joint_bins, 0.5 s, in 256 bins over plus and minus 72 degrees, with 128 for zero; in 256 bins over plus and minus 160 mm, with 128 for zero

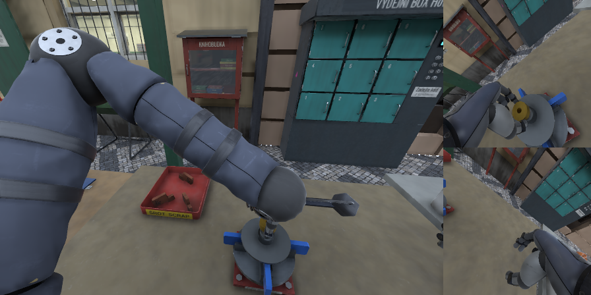R joints 127 84 -108 126 -96 72 -146, 451 -331 1011, 0 0 -100, 99 17 0, 52, tips 15 13 124, 24 80 126, 7 80 125, -10 40 66, -21 39 59. L joints 134 15 -116 124 83 -72 117, 434 22 981, 1 -1 -100, -98 -18 -1, 22, tips 15 -21 124, 16 -71 125, 6 -45 63, -10 -43 56, -22 -42 51. Torso joints 603. Base. Camera 136 30 1342, 82 30 -48, 34 -94 0

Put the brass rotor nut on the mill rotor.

128 128 128 128 128 128 128 138 128 128 128 128 128 128 128 128 128 128 128 128 128 128 128 127 127 127 128 126 128 129 60 127 143 131 126 114 131 128 128 128 128 128 128 128 128 128 128 128 128 128
